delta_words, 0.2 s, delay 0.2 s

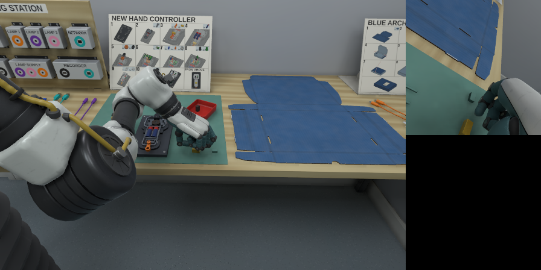R -15 441 525, 2 100 -1, 99 -2 -14, 18, tips 17 24 106, 17 69 108, 7 44 74, -10 40 66, -21 39 60. Base. Camera 458, 1 60 80, 100 -1 0

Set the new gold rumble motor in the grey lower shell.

R down 12 near 1 tipaway 0 close 1t499500501i500500500m500500500r500500500l500500500 B500500500
